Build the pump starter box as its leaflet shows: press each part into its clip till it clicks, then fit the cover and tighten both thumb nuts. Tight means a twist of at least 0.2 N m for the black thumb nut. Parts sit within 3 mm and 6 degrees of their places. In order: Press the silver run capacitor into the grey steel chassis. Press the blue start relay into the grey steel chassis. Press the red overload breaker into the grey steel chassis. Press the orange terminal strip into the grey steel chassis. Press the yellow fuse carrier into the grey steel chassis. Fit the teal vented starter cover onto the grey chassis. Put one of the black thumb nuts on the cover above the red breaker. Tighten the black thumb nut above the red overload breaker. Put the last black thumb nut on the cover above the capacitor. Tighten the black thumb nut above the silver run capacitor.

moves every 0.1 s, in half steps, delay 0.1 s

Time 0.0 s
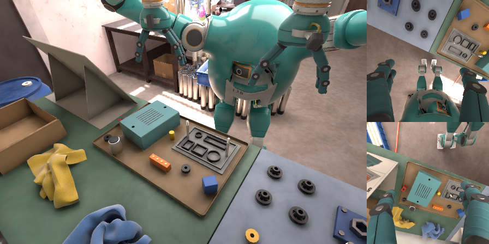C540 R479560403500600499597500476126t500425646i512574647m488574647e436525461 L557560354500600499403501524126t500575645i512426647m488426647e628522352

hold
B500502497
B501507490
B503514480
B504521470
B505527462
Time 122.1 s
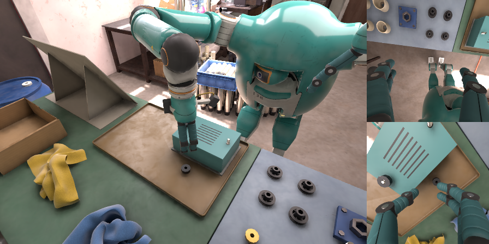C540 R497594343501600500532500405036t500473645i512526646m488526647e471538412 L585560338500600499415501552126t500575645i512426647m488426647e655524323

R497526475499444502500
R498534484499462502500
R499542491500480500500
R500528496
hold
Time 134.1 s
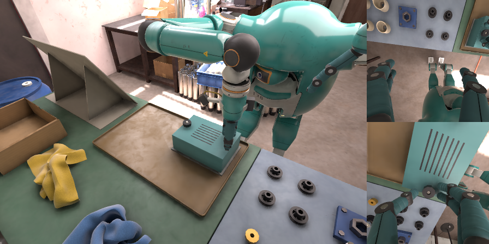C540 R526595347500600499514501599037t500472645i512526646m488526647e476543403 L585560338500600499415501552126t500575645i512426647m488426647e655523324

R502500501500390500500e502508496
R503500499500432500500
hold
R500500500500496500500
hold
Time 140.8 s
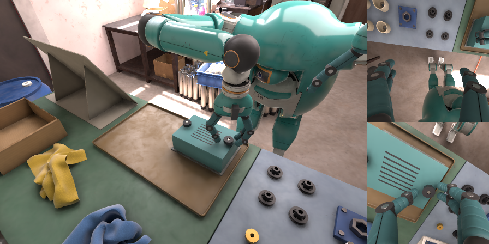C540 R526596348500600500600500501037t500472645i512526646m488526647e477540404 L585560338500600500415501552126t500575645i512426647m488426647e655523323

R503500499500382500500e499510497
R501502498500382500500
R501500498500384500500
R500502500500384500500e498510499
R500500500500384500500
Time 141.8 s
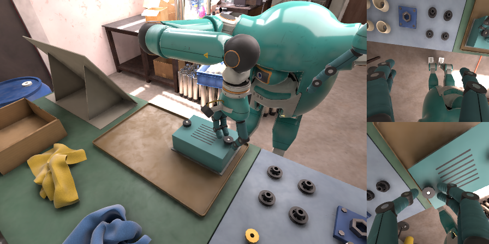C540 R526596347500600499453501588037t500472645i512526646m488526647e476545403 L585560338500600500415501552126t500575645i512426647m488426647e655524323

hold
Rt500504500i500496500m500495500
Rt500505500
Ri500495500m500495500
Rt500505500i500495500m500495500
Rt500505500i500496500m500495500
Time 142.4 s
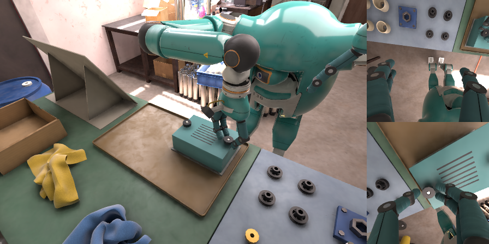C540 R526596347500600499452501588028t500477645i512522646m488521647e476545403 L585560338500600499415501552126t500575645i512426647m488426647e655523323

Rt500501500i500500501m500499500
Rt500508497i500494498m500493497
Rt500514494i500489496m500488495
R500500500500508500500t500508497i500493498m500492498
R500500500500548500500t500508497i500496499m500492498
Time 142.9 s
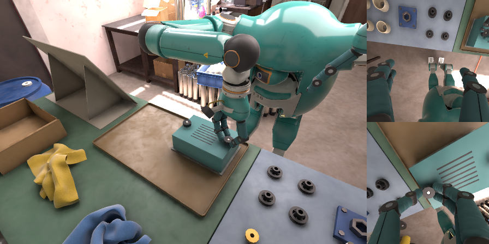C540 R526596347500600499452501588018t500482644i512516645m488518646e476545403 L585560338500600500415501552126t500575645i512426647m488426647e655524323

R498498499500592500500t500510497i500495499m500491498
R498500499500614500500t500512496i500493498m500489497e502488501
R498500499500618500500m500489496
R499500502500618500500t500512495i500492497e501484503
R499500502500620500500t500513495i500490497m500487496
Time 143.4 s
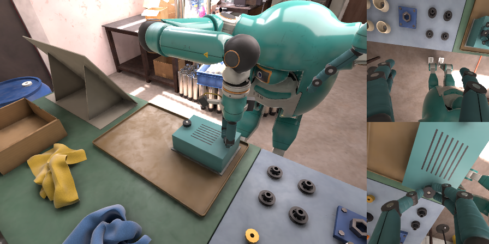C540 R526596347500600500528500596016t500483644i512516646m488517646e476543403 L585559338500600499415501552126t500575645i512426647m488426647e655523324

R500500500500620500500t500512495i500491497m500488496
R500500500500618500500t500511496i500493498m500489497e501486503 Le499500502
R500500500499618502500t500510497m500490497
R500500500499620502500t500509497i500494498m500491497
R498500499500618500500t500508497i500495498m500492497e500486504
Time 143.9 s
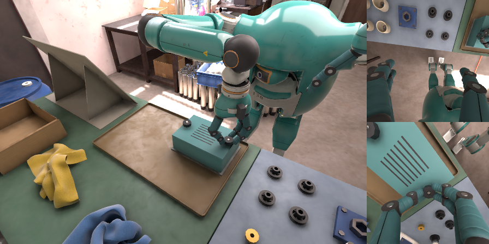C540 R526596348500600500599500517016t500483645i512515646m488517646e477540404 L585560338501600500415501552126t500575645i512426647m488426647e655523324

R498500499500618500500t500507498i500496499m500493498
R498500499499618502500t500506498i500497499m500494498
R498500499499620502500t500505498e504484502
R498500499500618500500i500497499m500495498
R498500499500620500500t500504498
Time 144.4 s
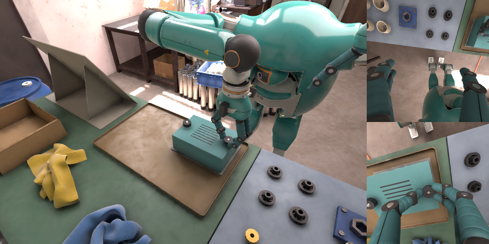C540 R526596348500600501559501420017t500482645i512516646m488517646e477536404 L585559338500600499415501552126t500575645i512426647m488426647e655523324

R498500499499618502500e503484503
R498500499499620502500t500506498
R498500499500618500500t500508497i500496498m500493498e505478504
R498500499500620500500t500510496i500495498m500492497
R498500499499620502500
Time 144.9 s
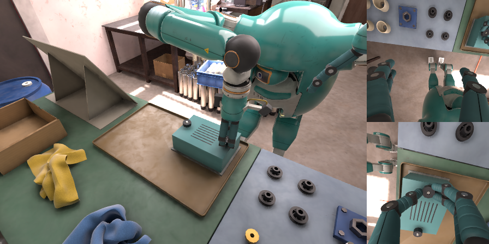C540 R527596348501600501445501417017t500482645i512515645m488516646e479531405 L585559338500600499415501552126t500575645i512426647m488426647e655523324

R498500499499618502500m500492498
R496500498500618500500t500511496i500494498e505482504
R496500498500620500500
R498500499499620502500m500492497e510476502
R497500501499610502500t500510497i500495499
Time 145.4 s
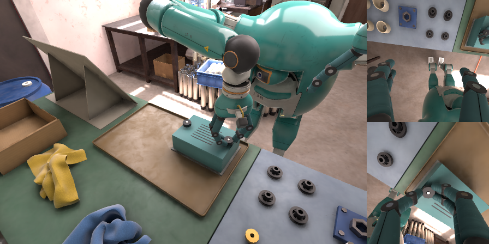C540 R527596347501600500400501501016t500482645i512515645m488516646e480528405 L585560338500600500415501552126t500575645i512426647m488426647e655523324

R497500501500568500500
R497500501500526500500t500507498i500497499m500495498
hold
Ri500498500
Rt500505498i500499499m500497499
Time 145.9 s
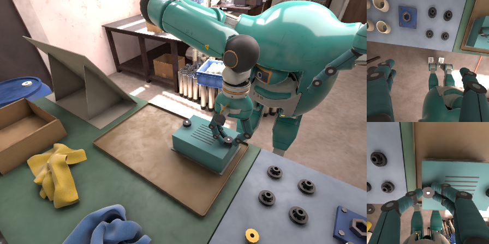C540 R526596347500600499415501552017t500482645i512515646m488516646e481525406 L585560338500600500415501552126t500575645i512426647m488426647e655523324

R498500499500496500500t500502500i500499500m500499500
R498500499500494500500t500499500i500501500m500501500
R500500500500492500500t500498500i500502500m500502500
R500502500500484500500t500497500i500503500m500503500
R499502502500446500500t500496500i500505500m500504500
R499500502500406500500t500493500i500509501m500509500e496510498
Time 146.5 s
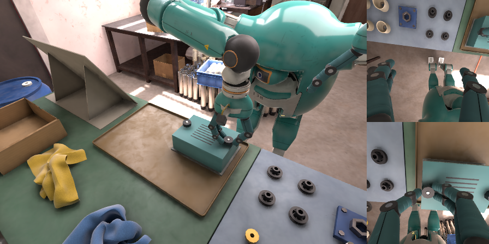C540 R526596347501600499411501546021t500479645i512517646m488518647e480526406 L585560338500600499415501552126t500575645i512426647m488426647e655523324

R499500502502388501500m500507500
R502498501500384500500
R500500500501382498500t500499500i500503500
R500502500501382498500e494518498
R500502500500382500500
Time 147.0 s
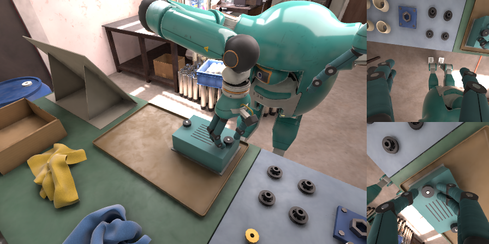C540 R526596348501600500419501441036t500472645i512526647m488526647e478531405 L585560338500600499415501552126t500575645i512426647m488426647e655523324

R500498500500382500500
R497500501500382500500e496512498
R500500500500382500500
R500500500500382500500
R500502500502382501500e496514498
